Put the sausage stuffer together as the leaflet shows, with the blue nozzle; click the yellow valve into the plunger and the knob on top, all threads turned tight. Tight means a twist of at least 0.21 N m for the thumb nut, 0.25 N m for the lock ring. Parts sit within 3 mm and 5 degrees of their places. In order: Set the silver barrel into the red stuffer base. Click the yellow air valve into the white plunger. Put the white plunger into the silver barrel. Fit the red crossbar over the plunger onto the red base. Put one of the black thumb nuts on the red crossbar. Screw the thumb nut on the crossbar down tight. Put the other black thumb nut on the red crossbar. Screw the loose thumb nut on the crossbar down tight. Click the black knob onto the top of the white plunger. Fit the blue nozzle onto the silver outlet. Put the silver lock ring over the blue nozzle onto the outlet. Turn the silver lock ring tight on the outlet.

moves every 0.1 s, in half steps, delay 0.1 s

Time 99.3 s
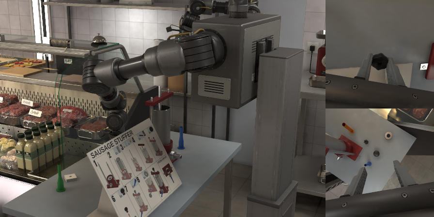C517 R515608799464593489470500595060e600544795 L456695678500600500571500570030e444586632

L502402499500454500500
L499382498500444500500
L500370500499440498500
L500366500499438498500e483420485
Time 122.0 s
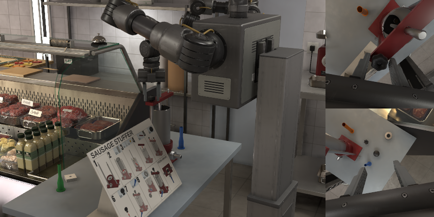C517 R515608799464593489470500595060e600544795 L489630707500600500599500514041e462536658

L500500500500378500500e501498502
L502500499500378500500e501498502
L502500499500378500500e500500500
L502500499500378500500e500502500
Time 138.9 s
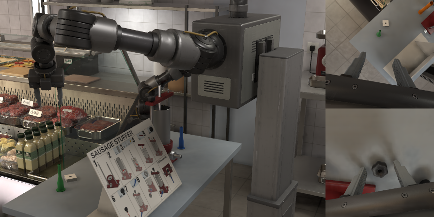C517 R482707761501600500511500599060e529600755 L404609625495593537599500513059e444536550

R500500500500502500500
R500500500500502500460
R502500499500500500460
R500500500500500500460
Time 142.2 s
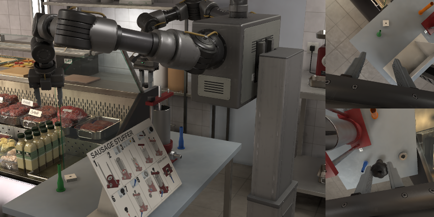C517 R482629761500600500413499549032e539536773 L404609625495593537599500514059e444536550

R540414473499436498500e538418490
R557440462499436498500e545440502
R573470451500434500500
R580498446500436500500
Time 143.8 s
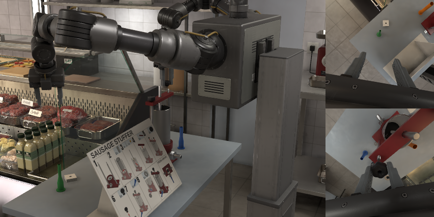C517 R505622745500600500416500446032e550527777 L404609625495593537599500514059e444536550

R503502497
R505504493
R507504489
R507504489
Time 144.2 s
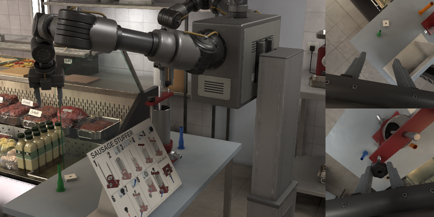C517 R505623744500600500416500446032e550527777 L404609625495593537599500514059e444536550

R505504491
R504506492
R503506495
R502506496
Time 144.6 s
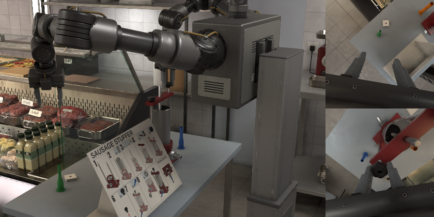C517 R507624742500600500416500446032e549527777 L404609625495593537599500514059e444536550

R502508499
R500510500
R500510500
R500510500
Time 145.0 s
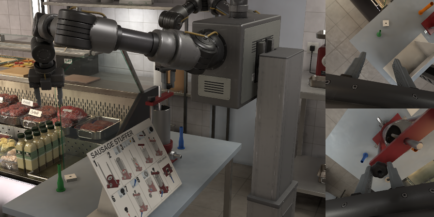C517 R507625742500600500416500446032e548528777 L404609625495593537599500514059e444536550

R500510500
R500512500
R500510500
R502510499
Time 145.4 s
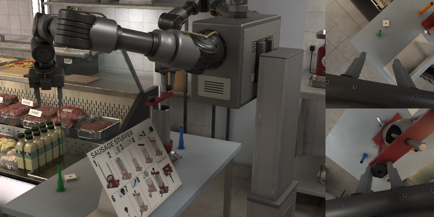C517 R507627742500600500416500446032e548530777 L404609625495593537599500514059e444536550

hold
R500504500
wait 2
R500504500498504501500
R500504500498512501500
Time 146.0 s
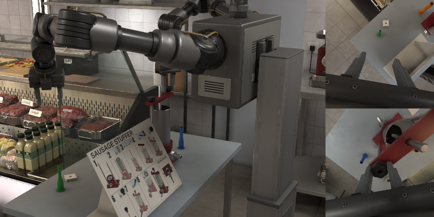C517 R507628742500600500416500446032e547531777 L404609625495593537599500514059e444536550

R500504500500540500500
R500504500500572500500
R500504500500598503500e503506503
R500504500500614503500
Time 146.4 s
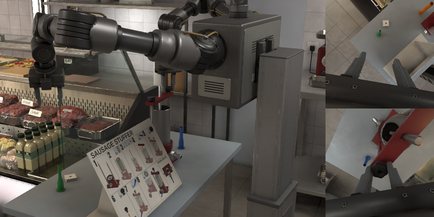C517 R507628742500600500405500468032e548532778 L404609625495593537599500514059e444536550

R500504500500622500500
R500504500500622500500
R500504500500622500500
R500504500500624500500e500508503
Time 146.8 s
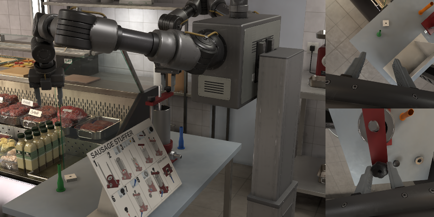C517 R507628742500600500410500544032e548533779 L404609625495593537599500514059e444536550

R498504501500624500500
R498504501500624500500
R498504501500622500500
R498504501500622500500e500510503
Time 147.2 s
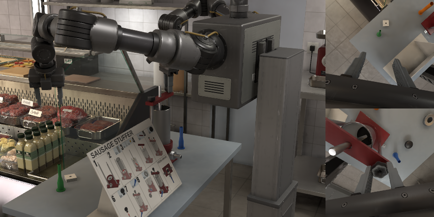C517 R507628742500600500473500596032e548535780 L405609625495593537599500514059e444536550

R498504501500624500500
R498504501500622500500
R498504501500622500500e497492497
R498504501500622500500e498482494
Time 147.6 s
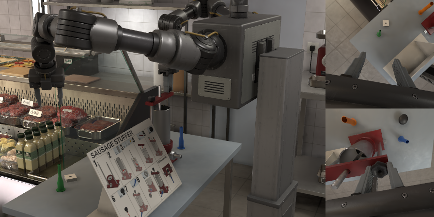C517 R507628742500600500552500585032e548537780 L405609625495593537599500514059e444536550

R500504503500622500500
R500504503500624500500
R500504503500624500500e501510504
R500504503500622500500
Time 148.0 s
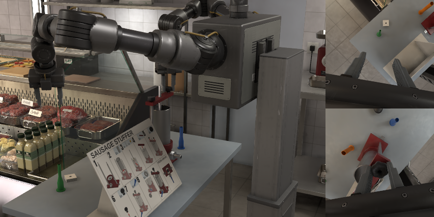C517 R507628741500600500596500529032e548536780 L404609625495593537599500514059e444536550

R500504503500622500500
R500504503500624500500e500490497
R500504503500624500500
R500504503500624500500e499496498
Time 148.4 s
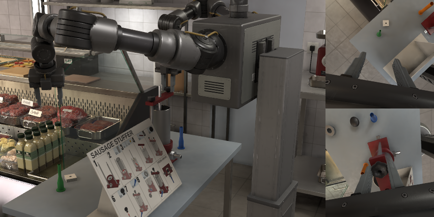C517 R507629741500600500581500441032e548536780 L404609625495593537599500514059e444536550

R501504502500624500500
R501504502498622501500e503506503 L500500503
R501504502500614500500
R501504502500596500500
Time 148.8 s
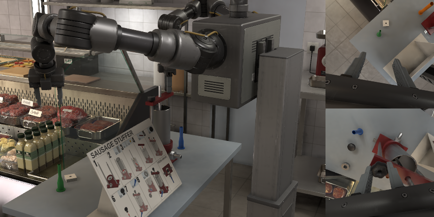C517 R507629742500600500511500401032e548536780 L404609625495593537599500514059e444536550

R501504502500560500500
hold
hold
hold
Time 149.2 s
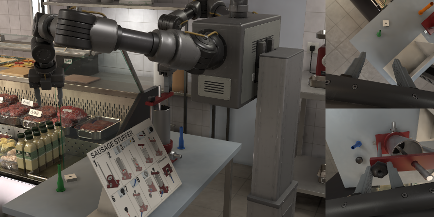C517 R507629742500600500467500406032e548537780 L404609625495593537599500514059e444536550

R501502502500496500510
R501500502500488500500
R501500502500460500500
R500500500500430500500e500488497
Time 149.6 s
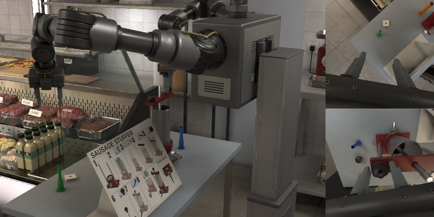C517 R507629742500600500470500405042e548537780 L404609625495593537599500514059e444536550

R500500500500402500500
R502498499500386500500
R502498499500378500500
R500500500500378500500e497492497
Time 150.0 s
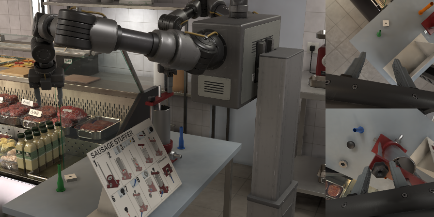C517 R507629742500600500539500408042e548535780 L404609625495593537599500514059e444536550

R501502502500380500500
R500500500500378500500e498486494
R500500500500378500500
R500498500501378502500
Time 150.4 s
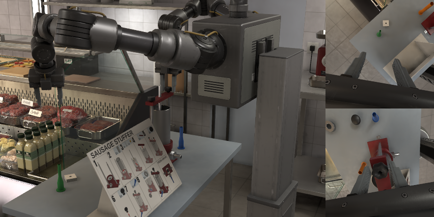C517 R507629742500600500594500466042e548534779 L404609625495593537599500514059e444536550

R500500500501378502500e500490497
R500500500500378500500
R500500500500378500500
R500500500500378500500e499488496
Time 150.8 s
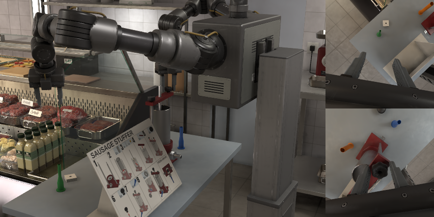C517 R507629742500600500588500547042e548532778 L404609625495593537599500514059e444536550

R500500500500378500500
R500498500500378500500
R500500500500380500500
R500500500500380500500e499488496
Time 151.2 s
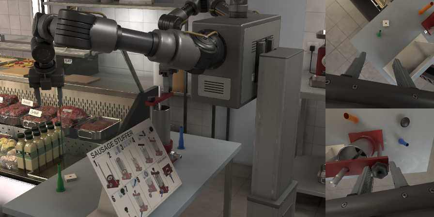C517 R507629742500600500525500597042e547530777 L404609625495593537599500514059e444536550

R501500502500378500500
R501500502500378500500
R502500499500376500500e499490496
R502500499500378500500
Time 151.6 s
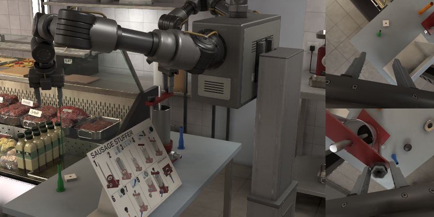C517 R507629742500600500445500584042e547528776 L404609625495593537599500514059e444536550

R500500500500378500500e498488494
R500500500500380500500
R500498500500388500500e499486493
R500500500500406500460
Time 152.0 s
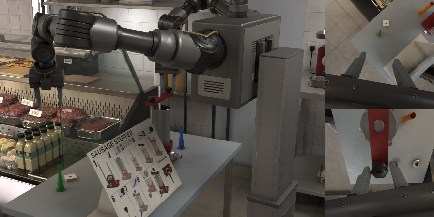C517 R507629742500600500401500517042e547526775 L404609625495593537599500514059e444536550

R500500500500444500460
R500500500500490500460
R500500500498536501466
R500500500498572501500
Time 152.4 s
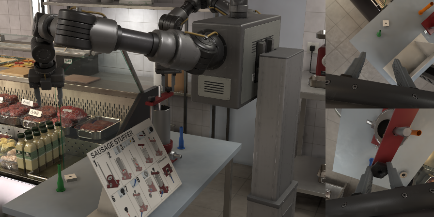C517 R507629742500600500401500488030e546525774 L404609625495593537599500514059e444536550

R500500500500600500500e501504504
R500500500500614500500
R500500500500620500500
R500500500500622500500e502510506
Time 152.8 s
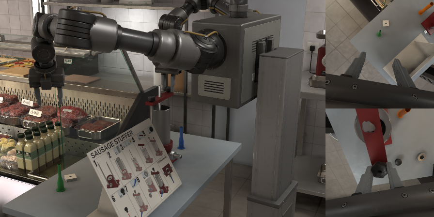C517 R507629742500600500415500553030e547526775 L404609625495593537599500514059e444536550

R500500500500622500500
R498500501500624500500
R498500501500622500500e502510506
R498500501500622500500
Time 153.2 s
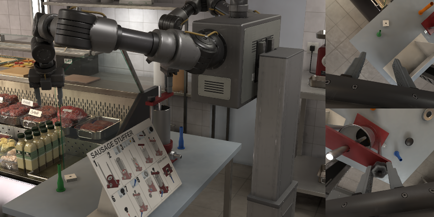C517 R507629742500600500482500598030e547529777 L404609625495593537599500514059e444536550

R498500501500622500500e503504503
R498500501500622500500
R498500501500624500500
R498500501500622500500
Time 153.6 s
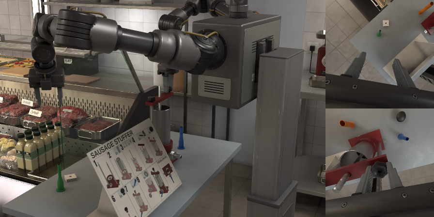C517 R507629741500600500552500586030e547530777 L404609625495593537599500514059e444536550

R500500503500622500500e504504505
R500500503500622500500
R500500503500624500500
R500500503500622500500
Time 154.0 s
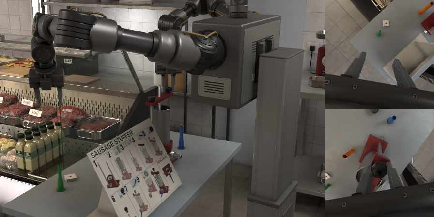C517 R507629741500600500598500519030e548532778 L404609625495593537599500514059e444536550

R500500503501622502500e501506504
R500500503500622500500
R500500503500624500500
R500500503500624500500e504508505
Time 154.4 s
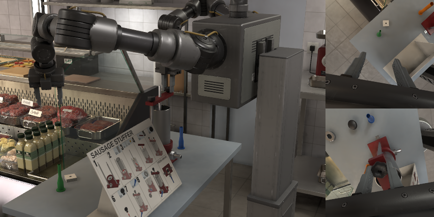C517 R507629741500600500580500441030e548534779 L404609625495593537599500514059e444536550

R501500502500622500500
R501500502500620500500
R501500502500610500500e503504503
R501500502500596500500
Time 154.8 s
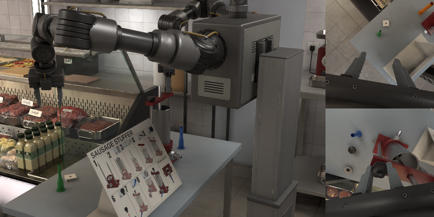C517 R507629742500600500501500400030e548537780 L404609625495593537599500514059e444536550

R501500502500560500500
hold
hold
hold
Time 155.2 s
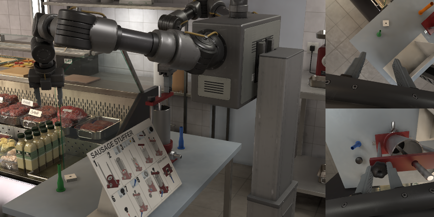C517 R507629742500600500466499406030e548537780 L404609625495593537599500514059e444536550

R501500502500496500512
R501500502500488500500
R501500502502460499500
R501500502502428499500
R502500499500400500500
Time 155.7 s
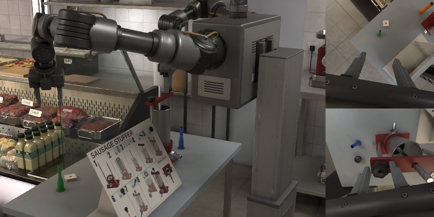C517 R507629742500600500477500403042e548537780 L404609625495593537599500514059e444536550

R500498497500386500500e500486497
R500498500500380500500
R500498500501376502500
R502502499500378500500e497492497
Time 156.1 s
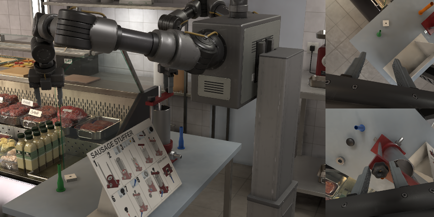C517 R507629742500600500548500412042e548535779 L404609625495593537599500514059e444536550

R500500500500376500500
R500500500500378500500
R500500500500378500500e499488496
R500500500500380500500
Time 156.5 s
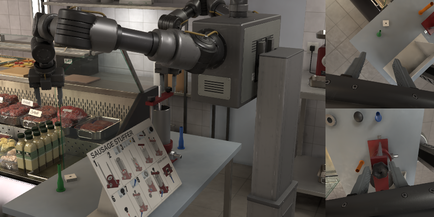C517 R507629742500600500597500477042e548534779 L404609625495593537599500514059e444536550

R500498500500378500500
R500500500500378500500e499490496
R501500502501378502500
R500500500501376502500
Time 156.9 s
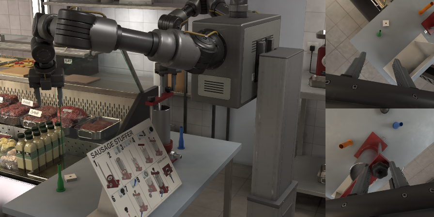C517 R507629742500600500583500555042e547532778 L404609625495593537599500514059e444536550

R500500500500378500500e499488496
R500500500500378500500
R500498500500378500500
R502500499500378500500e499488496
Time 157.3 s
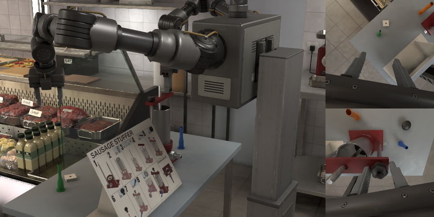C517 R507629742500600500515500599042e547530777 L404609625495593537599500514059e444536550

R500500500500378500500
R500500500500378500500
R500500500500378500500
R501500502500376500500e499486493
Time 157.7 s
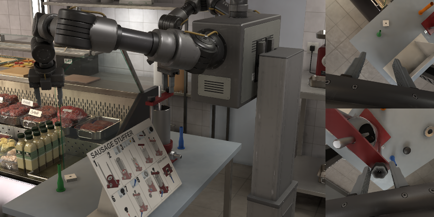C517 R507629742500600500437500578042e547528776 L404609625495593537599500514059e444536550

R501500502500378500500
R500498500500390500500
R502498499500408500460
R500500500500446500460
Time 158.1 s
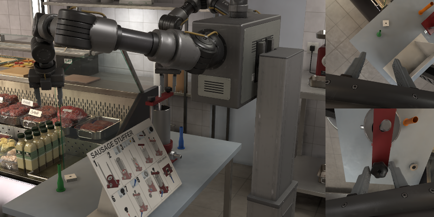C517 R507629742500600500401500517042e547526775 L404609625495593537599500514059e444536550

R500500500500488500460
R500500500500536500500
R500500500500570500490e501502502
R500500500500600500490
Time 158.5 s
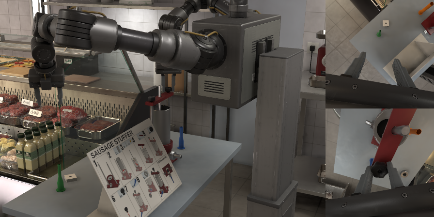C517 R507629742500600500400500493032e547526775 L404609625495593537599500514059e444536550

R500500500500614500490
R500500500500620500500e502510506
R500500500500622500500
R500500500500622500500
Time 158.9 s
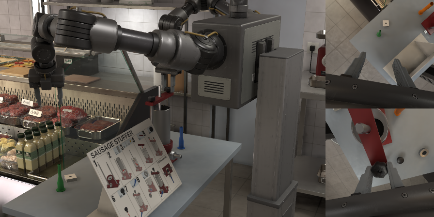C517 R507629742500600500421500561031e547527776 L404609625495593537599500514059e444536550

R498500501500622500500e502508506
R498500501500622500500
R498500501500624500500
R498500501500624500500e502508506
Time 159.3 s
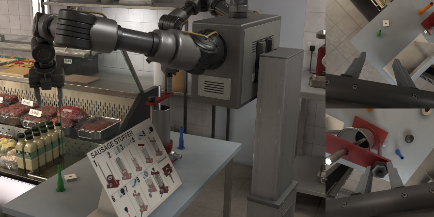C517 R507629742500600500491500600031e547529777 L404609625495593537599500514059e444536550

R498500501500624500500
R498500501500622500500
R498500501500622500500e502510506
R498500504500622500500
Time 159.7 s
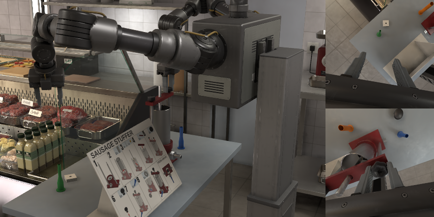C517 R507629741500600500569500573031e547532778 L404609625495593537599500514059e444536550

R500500503500624500500e503506503
R500500503500624500500
R500500503500624500500
R500500503500624500500e501510504
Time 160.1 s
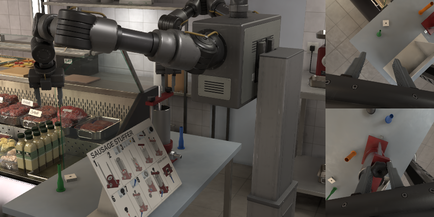C517 R507629741500600500600500499031e548533779 L404609625495593537599500514059e444536550

R500500503500624500500
R500500503500620500500e503504503
R500500503500622500500
R501500502500622500500
